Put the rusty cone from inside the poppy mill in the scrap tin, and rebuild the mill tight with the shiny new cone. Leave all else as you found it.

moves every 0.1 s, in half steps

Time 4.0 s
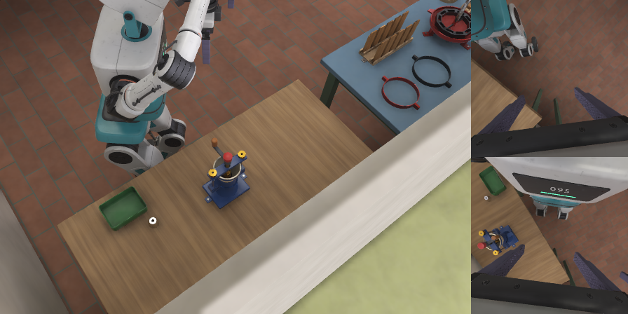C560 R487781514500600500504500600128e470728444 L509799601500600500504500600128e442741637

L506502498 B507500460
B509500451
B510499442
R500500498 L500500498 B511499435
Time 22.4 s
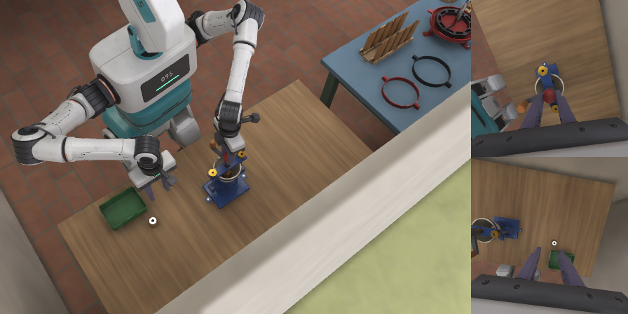C560 R453814393500600500421500438044e377749394 L506828433500600500554500416031e517734503

L499498499500478500500
hold
hold
hold
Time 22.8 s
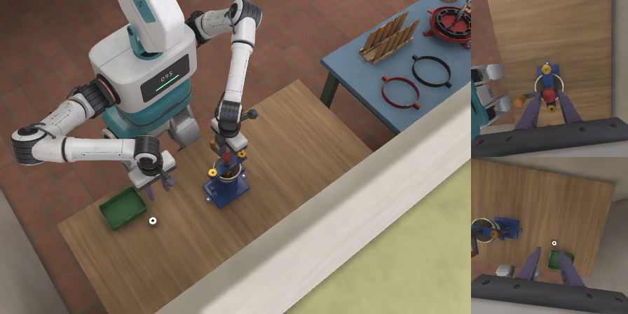C560 R453815392500600500421500438044e377749394 L506828433500600500562500421043e516734503

L501502501500508500500
L501500501500550500500
L500500500500594500500
L500500500500614500500
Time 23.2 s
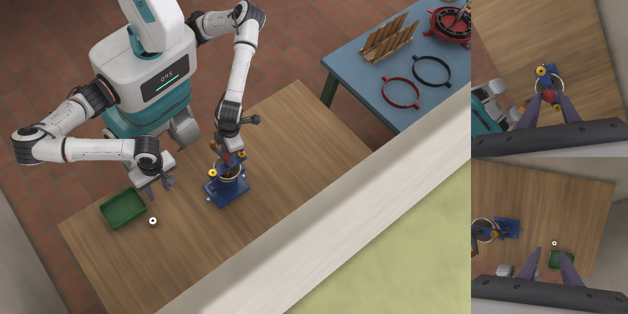C560 R453815392500600500421500438044e377749394 L506828433500600500529500404043e520736503

L501500501500616500500
L501500501500616500500
L500500500500618500500
L500502500500618500500
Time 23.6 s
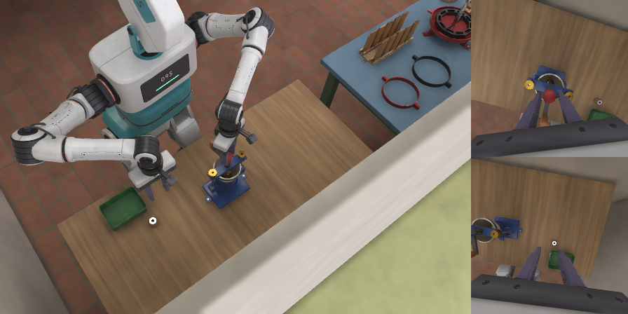C560 R453815392500600500421500438044e377749394 L506828433500600500443500418043e528743503

L501500499499616501500e521526499
L500500500499616501500
L500500500500616500500
L500500500500618500500
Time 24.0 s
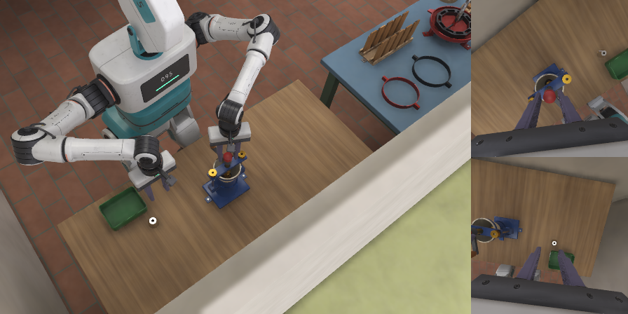C560 R453815393500600500421500438044e377749394 L506828433500600500400500492043e532749503

L500500500500618500500
L500502500500616500500e513522499
L500502500500616500500
L500500500500618500500
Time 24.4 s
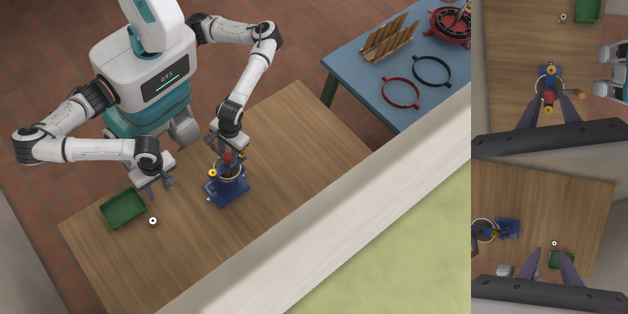C560 R453814392500600500421500438044e377749394 L506828433500600500432500573043e536755502

L500500500500618500500
L500500500500616500500e508520497
L499500501501616501500
L500500500501618501500
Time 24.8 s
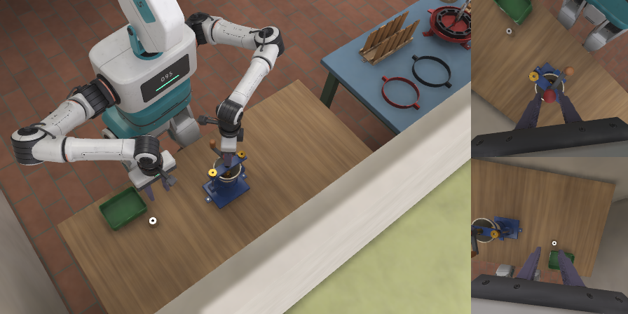C560 R453814392500600500421500438044e377749394 L506828433500600500515500599043e538760501

L500500500500618500500e506516497
L500500500500616500500
L500500500500616500500
L500500500500618500500
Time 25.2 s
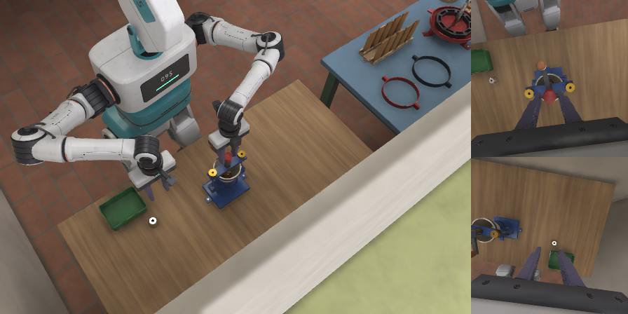C560 R453815392500600500421500438044e377749394 L506828433500600500586500551043e539765500

L500500500500610500460
L500500500500568500460e500504500
L500500500500522500460
L500500500
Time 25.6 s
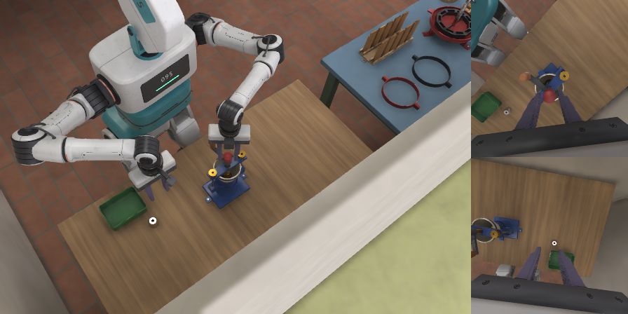C560 R453815392500600500421500438044e377749394 L506828433500600500600500500043e539766500

hold
L500500500500500500490
L500500500500492500490
L500500500500450500490
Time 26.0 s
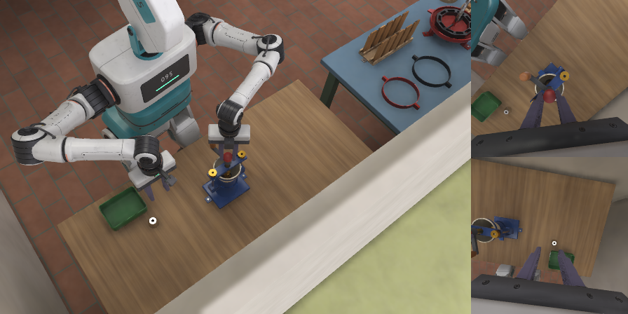C560 R453815392500600500421500438044e377749395 L506828433500600500600500503030e539766500

L500500500500406500500
L500500500500386500500
L500500500500384500500e496478504
L500500500500384500500
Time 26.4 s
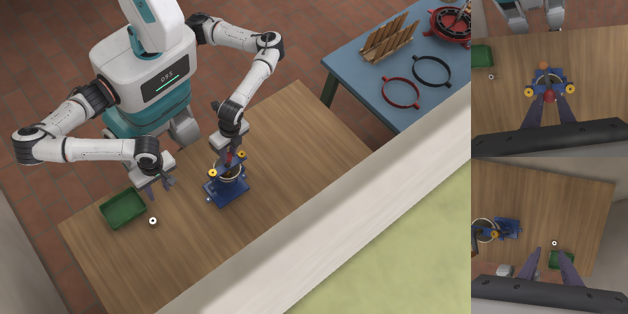C560 R453814392500600500421500438044e377749394 L506828433500600500568500573030e539763501

L500500500500382500500
L500500500500382500500
L499500499500382500500e489476503
L499500499500382500500
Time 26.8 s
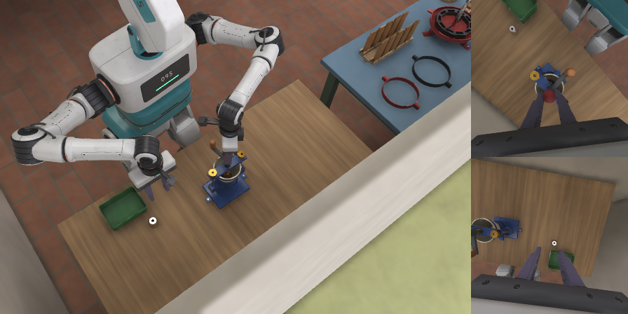C560 R453815393500600500421500438044e377749394 L506828433500600500485500599030e537758502

L499500499500384500500
L499500499500384500500
L499500499500382500500e486472500
L499500499501382501500
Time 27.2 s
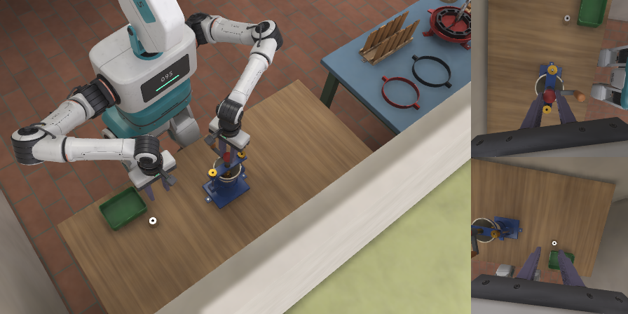C560 R453814393500600500421500438044e377749394 L506828433500600500414500550030e535753502

L499500499501382501500
L499500499501384501500
L499500499500384500500e479472501
L499500499500382500500
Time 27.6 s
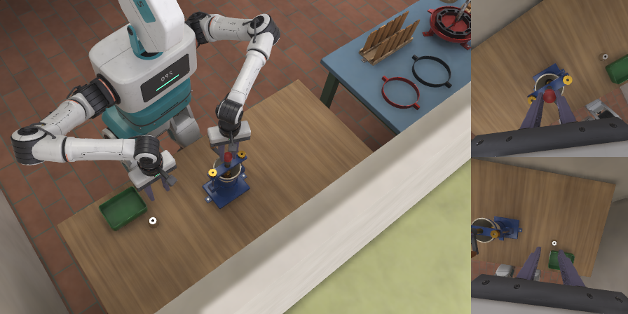C560 R453815393500600500421500438044e377749394 L506828433500600500407500465030e531747503

L499500499500382500500
L499500499500382500500e475470500
L499500499500384500500
L499500499500384500500
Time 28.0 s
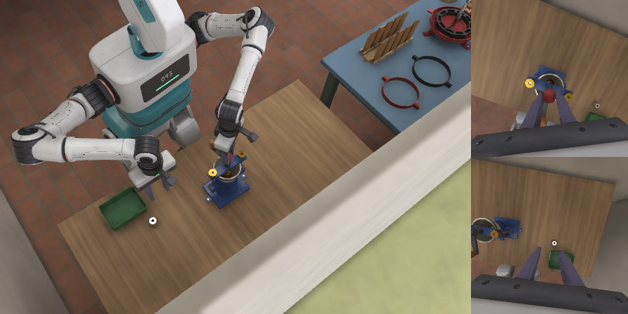C560 R453814393500600500421500438044e377749394 L506828433500600500470500405030e526741503

L499500499500382500500e465470499
L499500499500382500500
L499500499500392500512
L499500499500434500500
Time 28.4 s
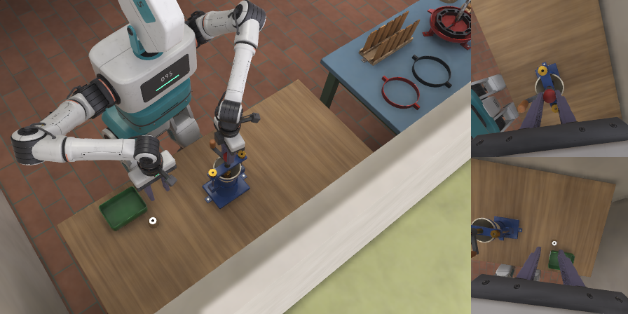C560 R453815393500600500421500438044e377749394 L506828433500600500553500415030e518735503

L499500499500476500500
hold
hold
hold
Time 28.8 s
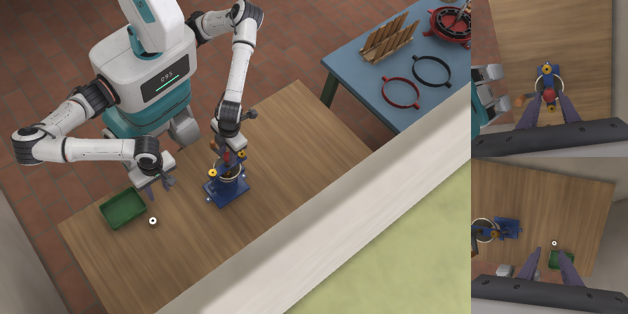C560 R453815392500600500421500438044e377749394 L506828433500600500562500422042e517734503

hold
hold
L501500501500550500500
L501500501500600500500
L500502500500616500500
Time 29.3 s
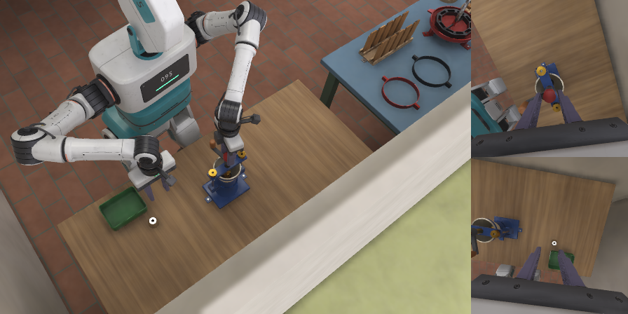C560 R453815392500600500421500438044e377749394 L506827433500600500540500408042e521737503

L501500499500618500500
L500500500500618500500e527526499
L500500500500616500500
L500500500500616500500
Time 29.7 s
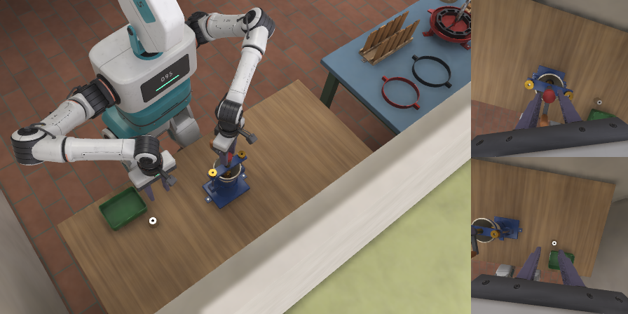C560 R453814392500600500421500438044e377749394 L506828433500600500443500418042e528743503

L501500499499616501500
L500502500499618501500
L500500500500618500500e516524499
L500500500500616500500
